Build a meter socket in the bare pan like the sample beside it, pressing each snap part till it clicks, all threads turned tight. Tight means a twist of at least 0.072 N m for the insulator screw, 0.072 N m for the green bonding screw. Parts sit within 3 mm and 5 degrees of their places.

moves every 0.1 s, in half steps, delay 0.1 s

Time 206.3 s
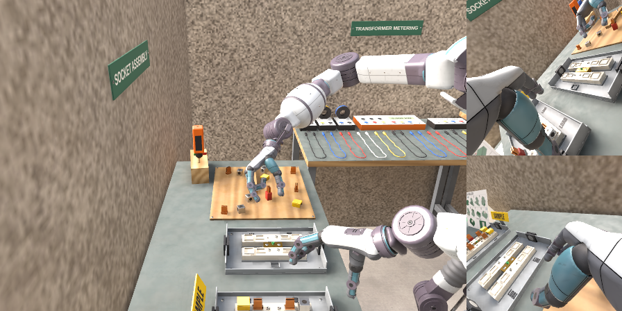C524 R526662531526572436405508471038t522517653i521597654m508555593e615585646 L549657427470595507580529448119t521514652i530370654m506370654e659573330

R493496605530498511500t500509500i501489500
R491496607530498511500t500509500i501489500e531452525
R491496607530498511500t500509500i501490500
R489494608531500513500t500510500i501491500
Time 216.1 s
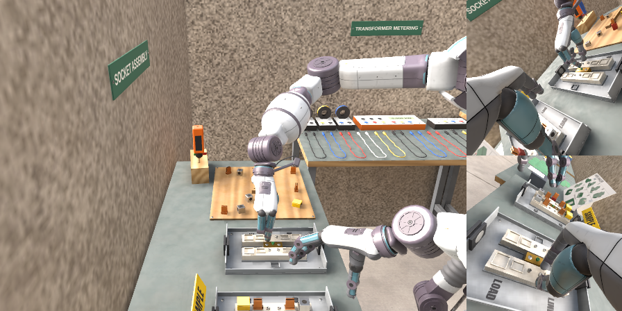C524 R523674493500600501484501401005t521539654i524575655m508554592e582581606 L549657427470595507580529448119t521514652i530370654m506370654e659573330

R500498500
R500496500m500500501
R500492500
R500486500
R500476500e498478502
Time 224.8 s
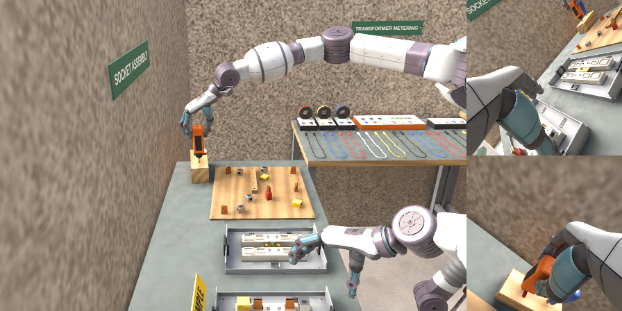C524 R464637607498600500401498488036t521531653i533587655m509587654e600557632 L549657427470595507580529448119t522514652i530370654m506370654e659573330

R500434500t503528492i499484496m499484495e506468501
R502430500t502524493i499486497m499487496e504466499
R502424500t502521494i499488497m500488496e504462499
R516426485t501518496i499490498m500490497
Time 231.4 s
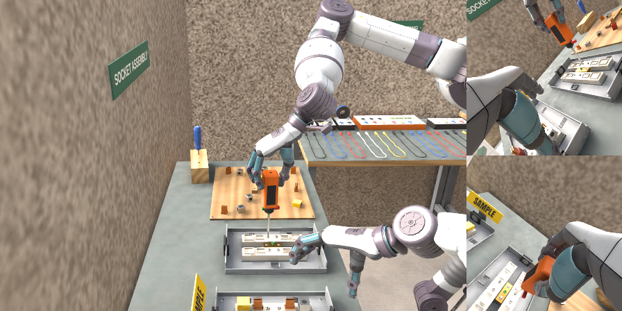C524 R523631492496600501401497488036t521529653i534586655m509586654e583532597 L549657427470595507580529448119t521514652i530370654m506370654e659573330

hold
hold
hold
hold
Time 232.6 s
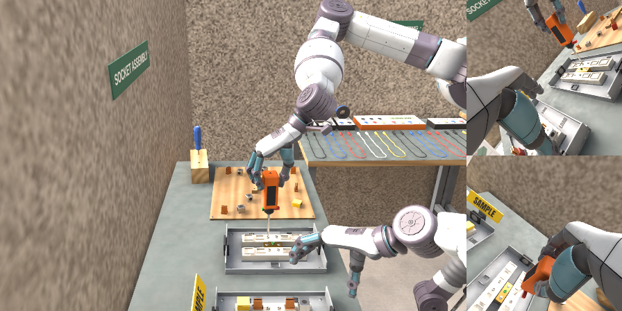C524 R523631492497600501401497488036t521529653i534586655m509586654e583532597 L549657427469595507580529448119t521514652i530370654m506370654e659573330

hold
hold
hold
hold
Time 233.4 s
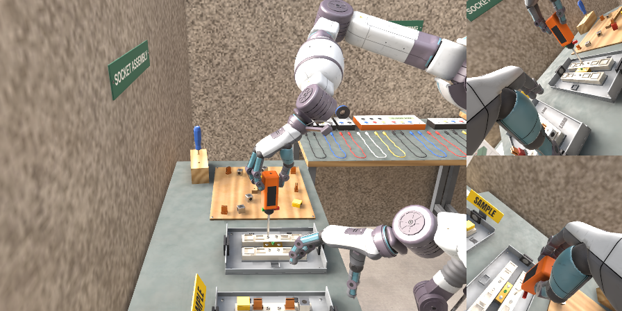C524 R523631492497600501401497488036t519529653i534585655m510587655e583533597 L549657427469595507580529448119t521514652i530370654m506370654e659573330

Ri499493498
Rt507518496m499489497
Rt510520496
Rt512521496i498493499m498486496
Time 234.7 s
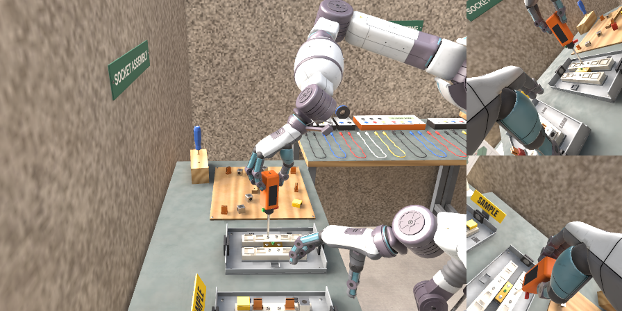C524 R523631492496600502402496480036t516529653i534584654m510588655e584533598 L549657427469595507580529448119t521514652i530370654m506370654e659573330

R501502504500468498500t516522495i498493498e513496526
R501500504500468498500t514521495m498487496
R500498502500468500500m498488496
R500496500498466500500t508522495i499490498e512496522
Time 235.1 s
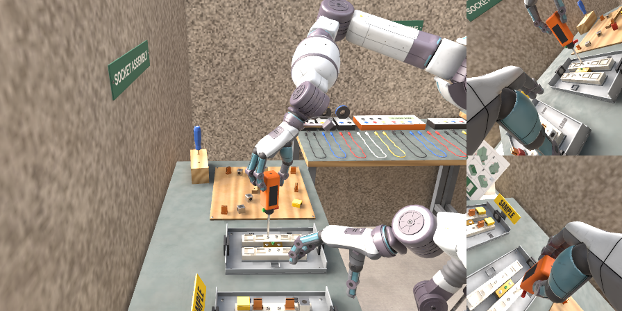C524 R524631493497600501410497457036t525529653i533586654m509585654e586532603 L549657427470595507580529448119t521514652i530370654m506370654e659573330

R500494500498466500500t506523494i499489497
R500490502500474500500t503524493i499488497
R500486502500486500500t500523494
R500482500500502500500t498523494
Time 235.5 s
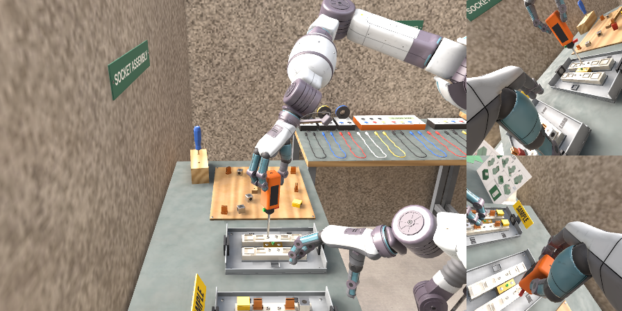C524 R524630493496600500419497441036t529530653i533587655m508584654e588530606 L549657427469595507580529448119t522514652i530370654m506370654e659573330

R500480498498518500500
R502480498500528500500
R506486499500534498500t498523494e497486484
R514492499502536498500e493486475
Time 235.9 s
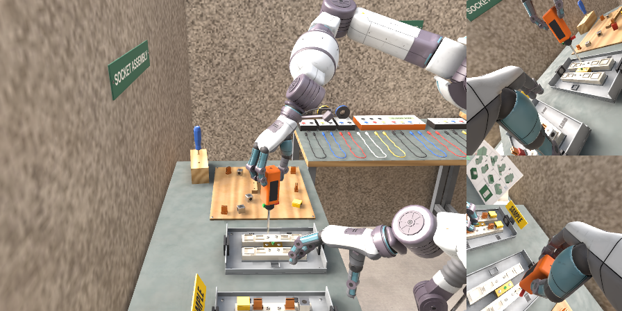C524 R524627493497600500412497452036t527530653i533587655m508585654e588529605 L549657427470595507580529448119t521514652i530370654m506370654e659573330

R524496498500536500500e493488475
R530500497500536500500t498523494i500487497e494488477
R524500498500536500500
R516502499502530500500m500489496
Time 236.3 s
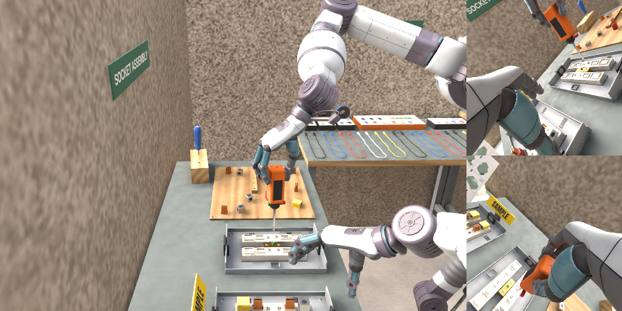C524 R528626492497600500403498476036t525530653i533587654m508585654e587527601 L549657427469595507580529448119t521514652i530370654m506370654e659573330

R508508499502518500500t498523494
R502506500502508500500
R500504502
R500502502
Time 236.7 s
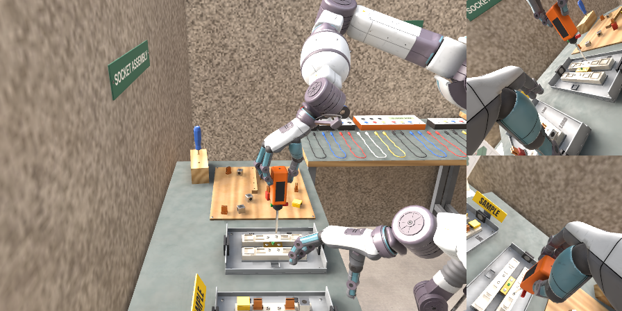C524 R529628492498600502401498488036t523530653i534586654m509586654e585527597 L549657427470595507580529448119t521514652i530370654m506370654e659572330

Rt500522494i499489497m500489496
hold
hold
R502502500
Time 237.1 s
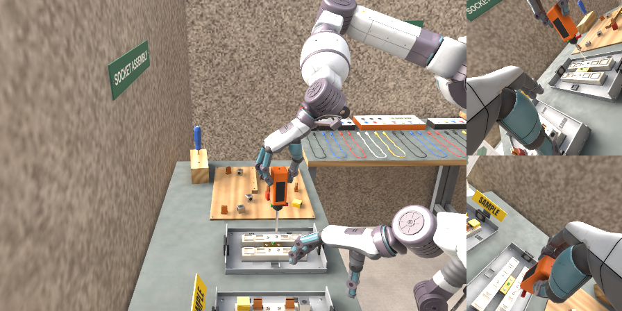C524 R530628492498600502401498488036t522529653i534586654m509586654e585527597 L549657427470595507580529448119t522514652i530370654m506370654e659572330

R502506500t500524494i499490498
R502510500
R500508500
hold
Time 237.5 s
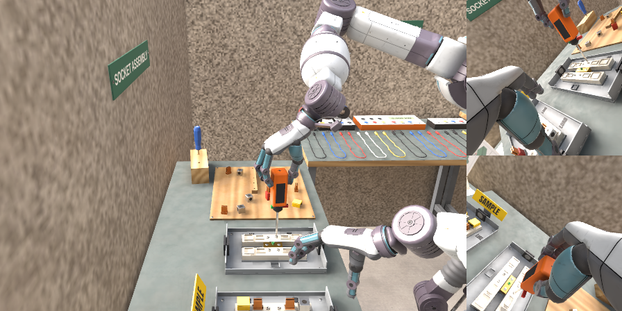C524 R530629492498600502401498487036t522529653i534586654m509586654e585528597 L549657427470595507580529448119t521514652i530370654m506370654e659572330

hold
R502498500t500523494
hold
hold
R500504498
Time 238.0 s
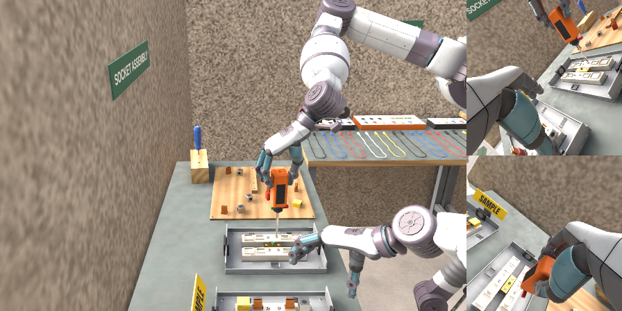C524 R530630492498600502401498488036t521529653i534586654m509586654e585529597 L549657427470595507580529448119t522514652i530370654m506370654e659572330

R500510498
R500514498
R500520500
R500522502
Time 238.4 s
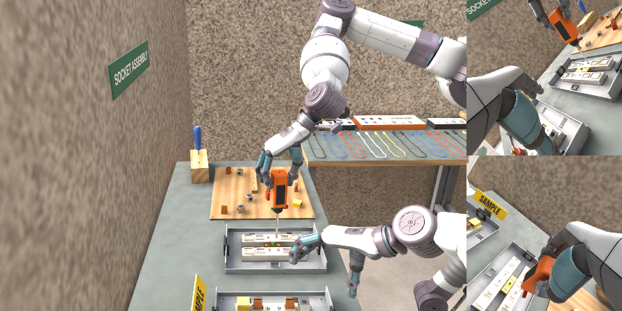C524 R530630492497600502401498488036t521530653i534586654m509587654e584529597 L549657427469595507580529448119t521514652i530370654m506370654e659572330

Rt501525493i499489497m499487496
Rt503527493i499487497m499486496
Rt504528492i499487497
Rt504530492i498486497m499485496
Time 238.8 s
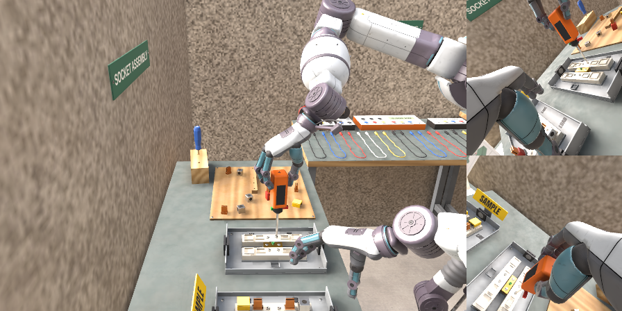C524 R530631492497600501401498487036t520530653i534585654m509587654e584530597 L549657427470595507580529448119t522514652i530370654m506370654e659573330

hold
hold
Rt504529492
hold
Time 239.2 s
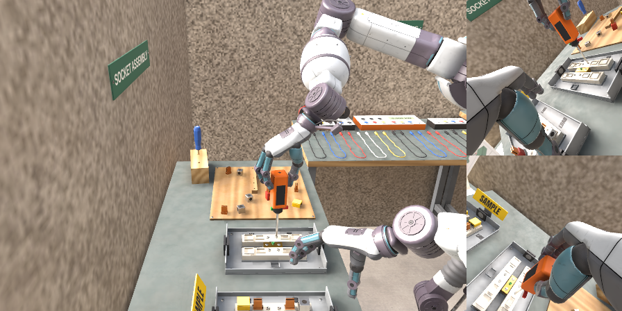C524 R530631492497600501401497487036t520530653i533586654m509586654e584530597 L549657427470595507580529448119t522514652i530370654m506370654e659573330

Rt503528492i499487497m500486496
R500516502
Rt503527493e497502494
Rm499487496
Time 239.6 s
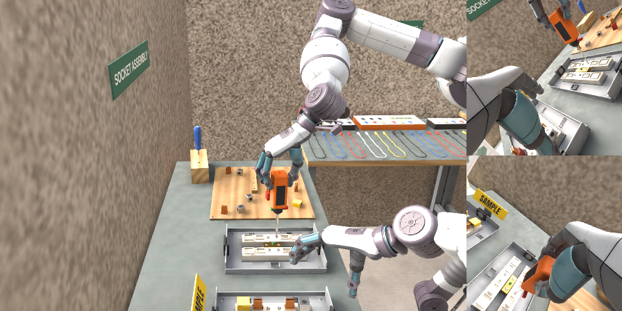C524 R530631492497600501401497488036t521530653i533586654m510586654e584530597 L549657427469595507580529448119t521514652i530370654m506370654e659573330

Rt503526493i499488497
hold
hold
hold
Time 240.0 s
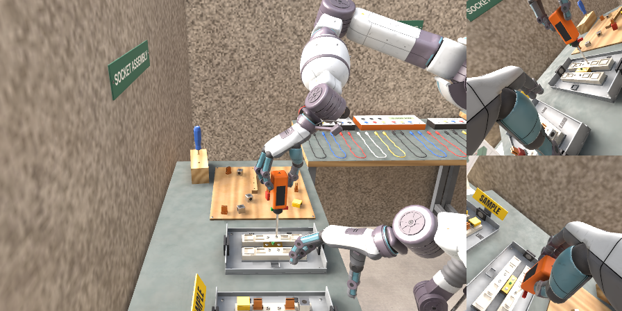C524 R530631492497600502401498488036t521530653i533586654m509586654e584529596 L549657427469595507580529448119t522514652i530370654m506370654e659573330

hold
hold
hold
hold
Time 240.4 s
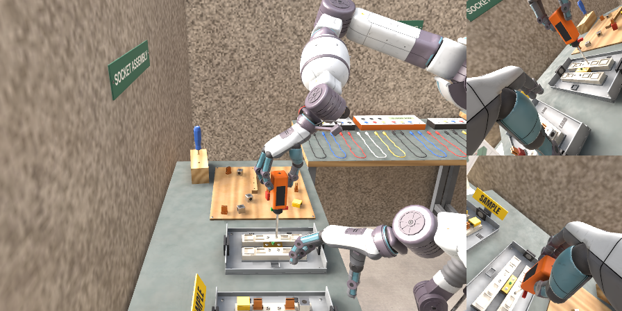C524 R530631492497600502401498488036t521530653i534586654m509586654e584529596 L549657427469595507580529448119t521514652i530370654m506370654e659573330

hold
hold
hold
hold
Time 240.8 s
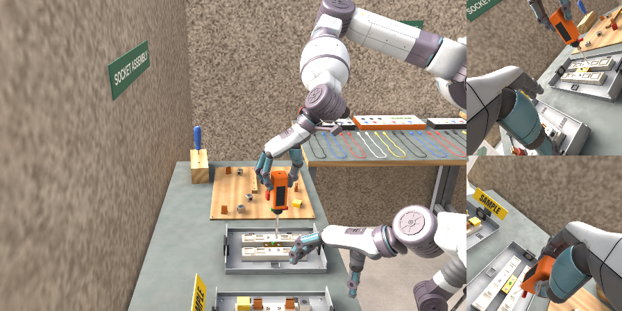C524 R530631492497600502401498488036t521530653i534586654m509586654e584530596 L549657427469595507580529448119t522514652i530370654m506370654e659573330

hold
hold
hold
hold
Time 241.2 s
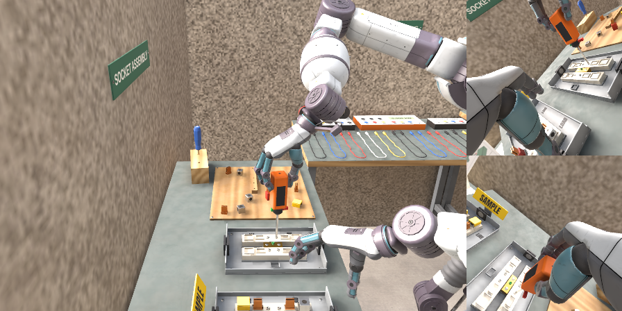C524 R530631492497600502401498487036t519530653i534585654m509587654e584530596 L549657427469595507580529448119t522514652i530370654m506370654e659573330

hold
hold
Rt509526493m498484495
Rt512525494
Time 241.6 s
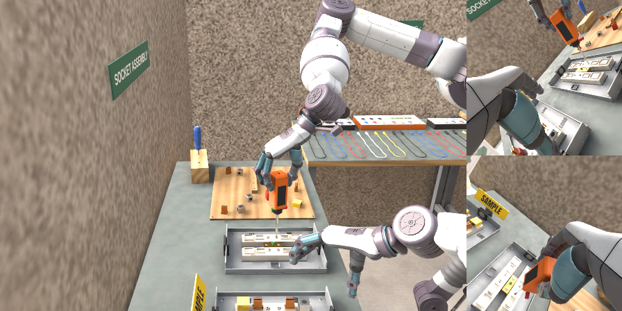C524 R530632492497600502401497486035t512530652i534583654m510589654e584530597 L549657427469595507580529448119t521514652i530370654m506370654e659573330

Rt515525494i498492498
hold
Rt517524494
R500510502500506498500i499493498
Rt518524494
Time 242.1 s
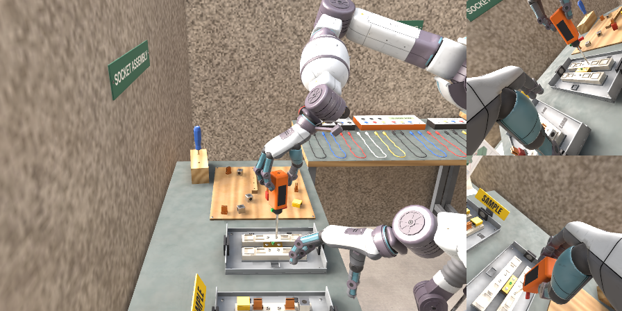C524 R530632492497600502401497486036t513530652i533583654m510589654e584530597 L549657427469595507580529448119t521514652i530370654m506370654e659573330

R500510502t519525494
hold
Rt519526493i498492498
Rt520527493
hold
R500510502500498500500
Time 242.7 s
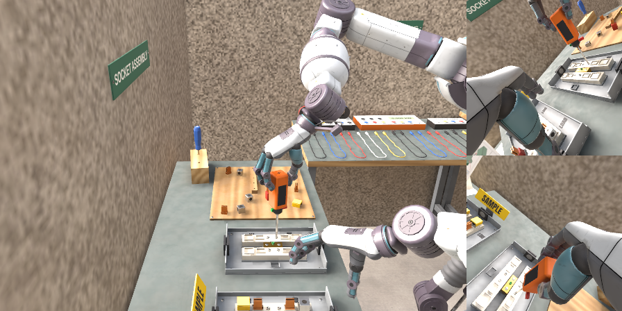C524 R530632492497600502401497485036t514530652i533583654m510589654e584530597 L549657427469595507580529448119t521514652i530370654m506370654e659573330

R500508502500484500500
R500506502500474498500e507504519
R500504502500468498500t518527493i498490498
R500502500500468498500
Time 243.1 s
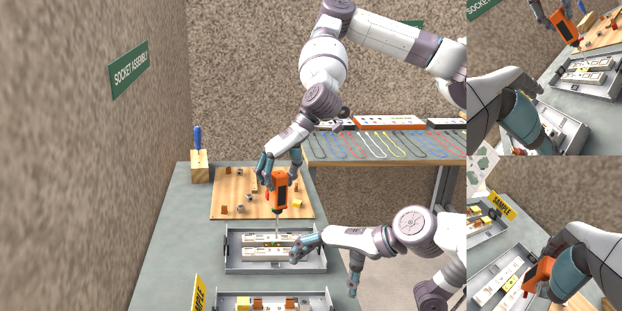C524 R530631492497600501404498471036t520529653i533585654m509587654e585530600 L549657427470595507580529448119t522514652i530370654m506370654e659573330

R502500500500466500500e512496520
R502498500500466500500
R502496500500466500500t507526493i499487497m499489496
R500492500500474500500t503524494
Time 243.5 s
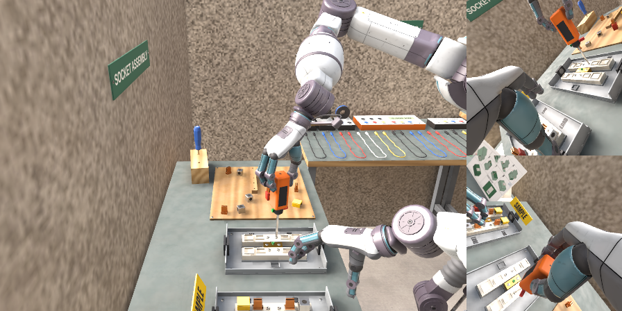C524 R530631492497600501416498446035t531529653i532587655m508583654e588529605 L549657427470595507580529448119t522514652i530370654m506370654e659573330

R500486502500486500500t500523494i499487497m500492497
R500480500498502500500t498522495m500493498e506486499
R500480500498518498500t497521495i499488497e503486495
R499482494500528498500i500488497e495492483
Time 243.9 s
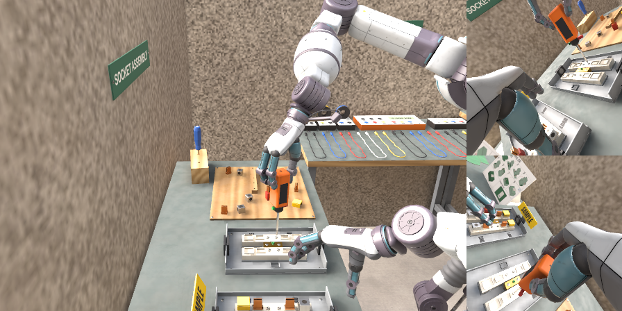C524 R530628492497600500417498445036t529529653i532587655m508584654e589526606 L549656427469595507580529448119t521514652i530370654m506370654e659572330

R496488489500534500500t498520495i500489497m500493497e489494472
R490492477500536500500t498519495e482494457
R486496468500538500500e478492443
R486500466500538500500t498520495
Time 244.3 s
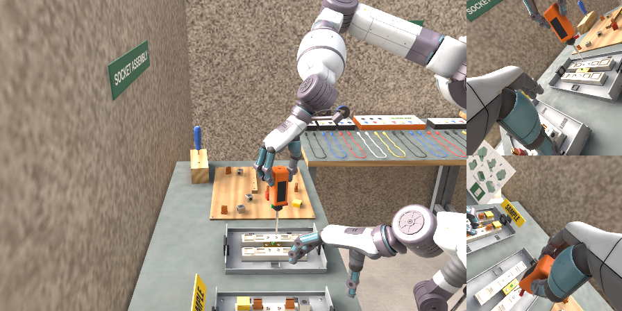C524 R528627489498600501406498466036t526529653i533587654m509585654e586526598 L549657427470595507580529448119t522514652i530370654m506370654e659573330

R488500470500536502500t499522495i499489498m500491497
R493504481502530500500t499523494i499488498
R498506490502520500500m499490497
R500504498t499523494
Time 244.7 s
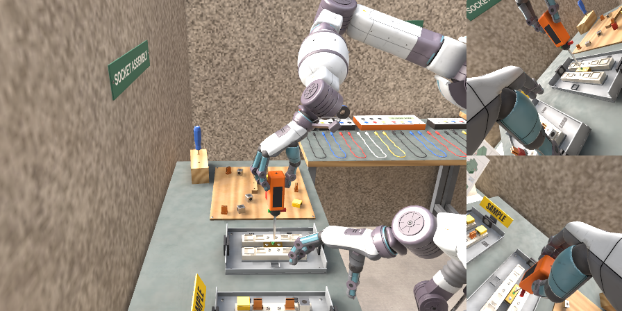C524 R526627485498600502401499485036t525529653i533586655m509585654e583526590 L549657427470595507580529448119t522514652i530370654m506370654e659572330

R500504500500502502500t499521494i499489497
Rt499520495i499490497m500491496
R502500500t499519496m500491497
Ri500491498
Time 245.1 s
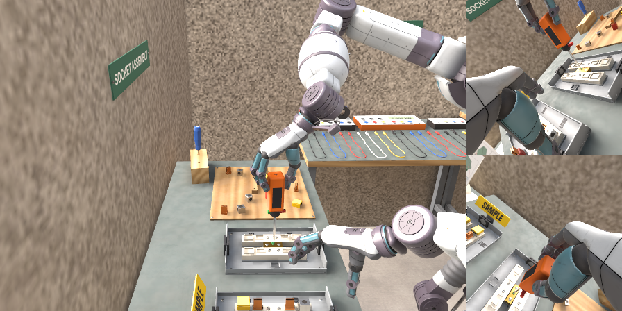C524 R526628485498600502401498488037t523529653i533586654m509586654e582527589 L549657427470595507580529448119t521514652i530370654m506370654e659572330

Rt499522495i500490498m500490497
Rt500523494
Rt500522494
Rt500520495i499491498
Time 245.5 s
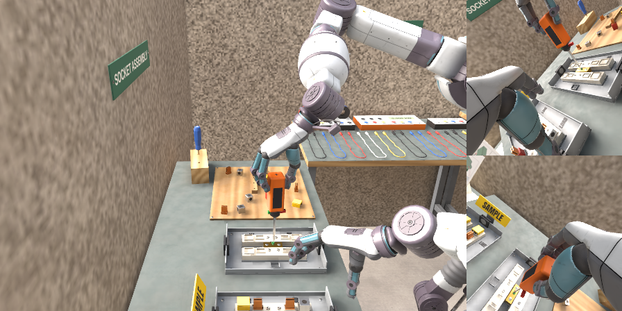C524 R526628484498600502401498488036t522529653i534586654m509586655e582527589 L549657427470595507580529448119t521514652i530370654m506370654e659572330

Rt500519495m499490496
R499500504i499492498
R497502507
R497502507
R499502504t500522495i499491498
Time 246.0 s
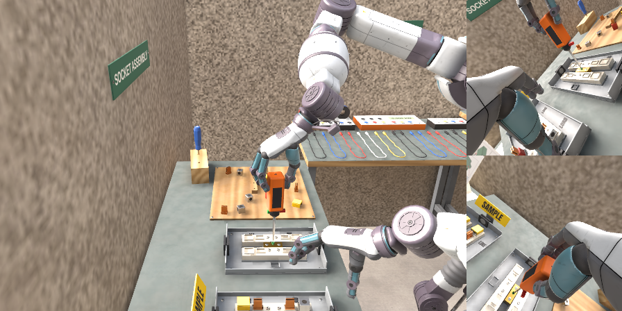C524 R526629485498600502401498488037t522529653i534586654m509586654e582527589 L549657427470595507580529448119t521514652i530370654m506370654e659572330

R500504502t500523494i499490498m500489496
R500508500
hold
hold
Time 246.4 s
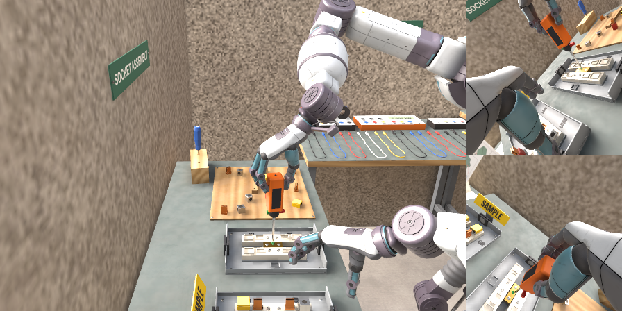C524 R526630486498600502401498488036t522529653i534586654m509586654e582528590 L549657427470595507580529448119t521514652i530370654m506370654e659572330

hold
R500498500t500522495
R500494500
R499494496e501490494
R499496494
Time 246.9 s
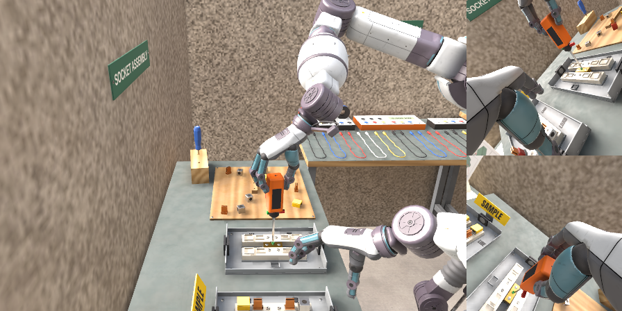C524 R526629486498600502401498488037t521529653i534585654m510586654e582528590 L549657427470595507580529448119t522514652i530370654m506370654e659572330

Rt500521495i499492498m499490497
R502496498
R500502500t500520495
R500506500t500519495
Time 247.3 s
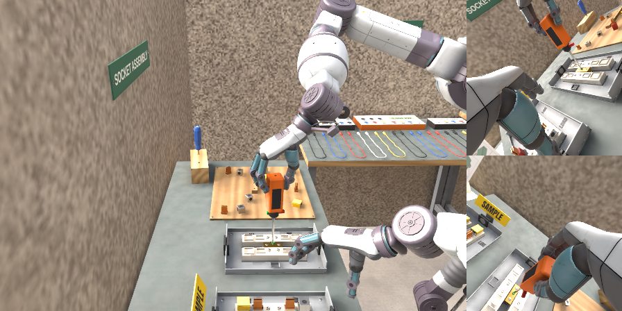C524 R526629485498600502401498488037t521529653i533585654m509586654e582527588 L549657427470595507580529448119t521514652i530370654m506370654e659573330

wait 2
Rt501521495
hold
Rt501522495i499491498m499489496
R500502500
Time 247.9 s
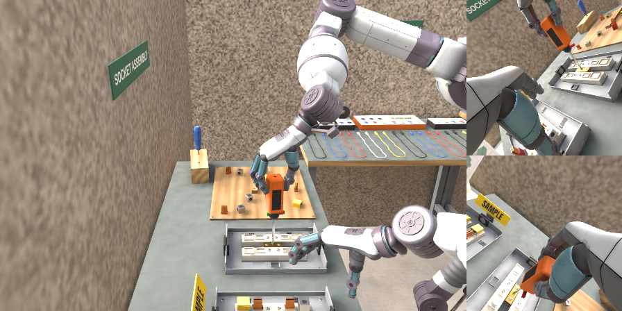C524 R526630485498600502401498488037t521529653i533585654m509586654e582527588 L549657427470595507580529448119t521514652i530370654m506370654e659573330

R500504500
R500510500
R500518502
R500522502
Rt502523494m500488496
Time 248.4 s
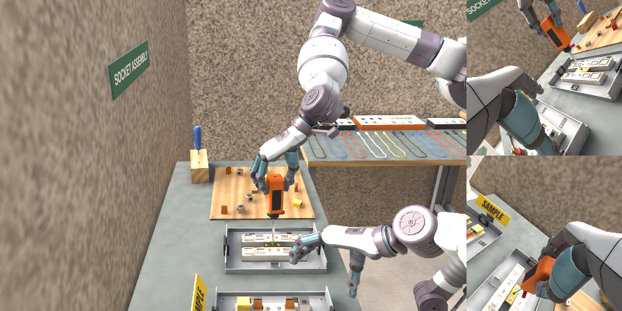C524 R526630485497600502401497488036t520529653i533585654m509586654e582528588 L549657427469595507580529448119t521514652i530370654m506370654e659573330

Rt503525494i499489498
Rt503526493i499488497m500487496
Rt504527493
hold
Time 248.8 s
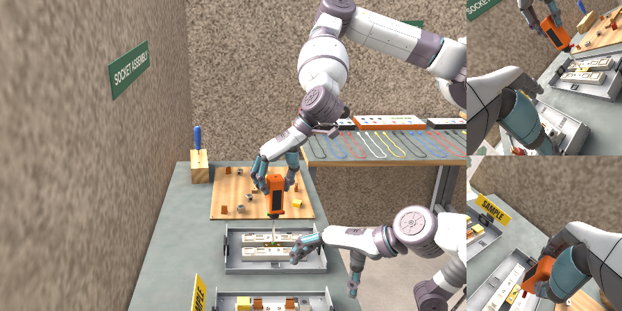C524 R526631485497600502401497487036t520529653i533585654m509586654e581528588 L549657427470595507580529448119t521514652i530370654m506370654e659573330

hold
hold
hold
hold
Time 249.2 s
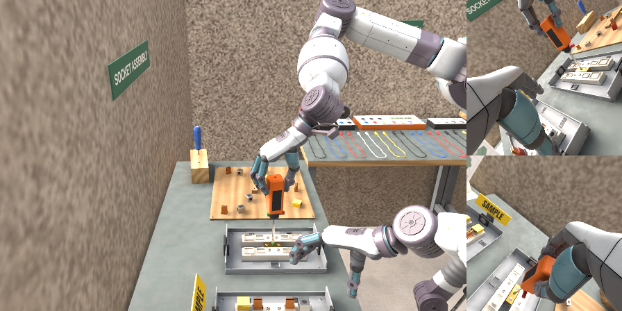C524 R526631485497600502401497487036t521529653i533585654m510586654e581528588 L549657427470595507580529448119t521514652i530370654m506370654e659573330

hold
hold
hold
hold
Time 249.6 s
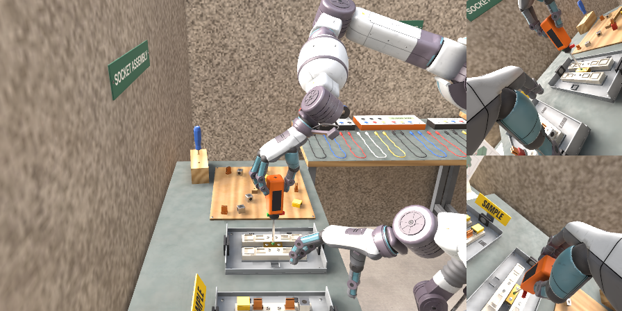C524 R526631485497600502401498487036t521529653i533585654m510586654e581529588 L549657427469595507580529448119t522514652i530370654m506370654e659573330

hold
hold
hold
hold
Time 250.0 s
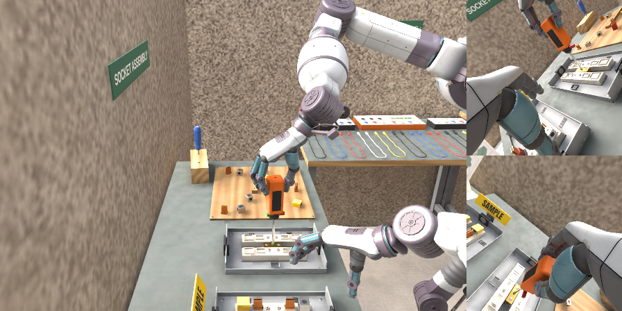C524 R526631485497600502401498488036t521529653i533585654m510586654e581529588 L549657427469595507580529448119t522514652i530370654m506370654e659573330

hold
hold
hold
hold
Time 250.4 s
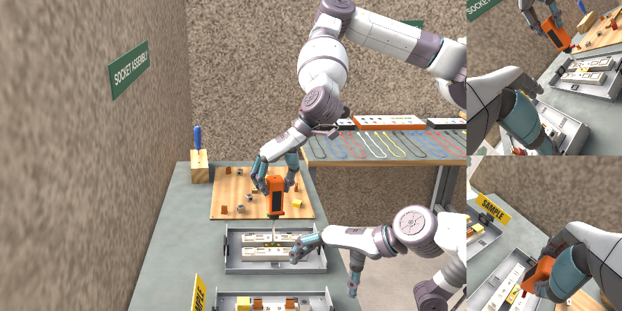C524 R526631485497600502401498488036t521529653i533585654m510586654e581529588 L549657427469595507580529448119t521514652i530370654m506370654e659573330

hold
hold
hold
hold
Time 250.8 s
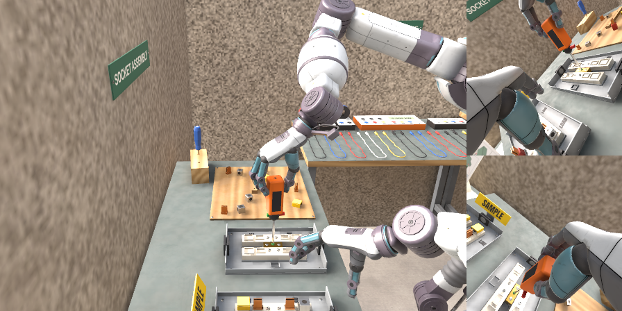C524 R526631485497600502401498488036t521529653i533585654m510586654e581529588 L549657427469595507580529448119t521514652i530370654m506370654e659573330

hold
hold
hold
hold
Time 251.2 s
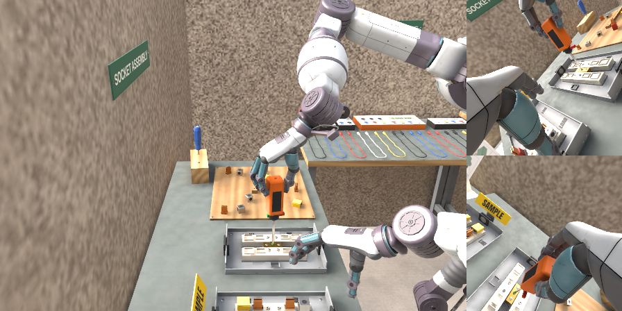C524 R526632485497600502401498487036t520529653i534585654m510587654e581529588 L549657427469595507580529448119t521514652i530370654m506370654e659573330

hold
Rt504526493i499489497
hold
Rt507525494
